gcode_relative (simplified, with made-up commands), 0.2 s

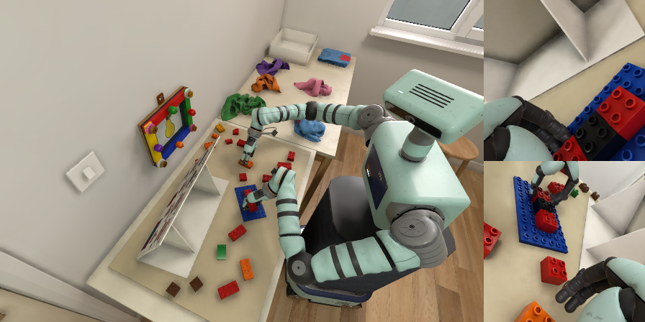R 555 -181 55, 0 0 -100, 40 92 0, 41, tips 13 12 105, 18 66 105, 3 66 106. L 511 45 32, 0 0 -100, -93 -37 0, 26, tips 13 -20 104, 17 -58 105, 3 -59 105. Base. Camera 539 528 868, 4 -65 -76, -99 -14 6

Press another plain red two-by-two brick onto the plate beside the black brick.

T1 G91 G1 X0.9 Y0.6 Z-13.3 A-0.3 B0.4 C0.5 S41.6
T2 G91 G1 X0.2 Y0.1 Z1.9 A0.0 B0.0 C0.0 S26.6
T2 M100 (thumb) -0.9 12.1 3.0
T2 M100 (index) 0.0 -8.1 2.0
T2 M100 (middle) 0.0 -4.1 1.0
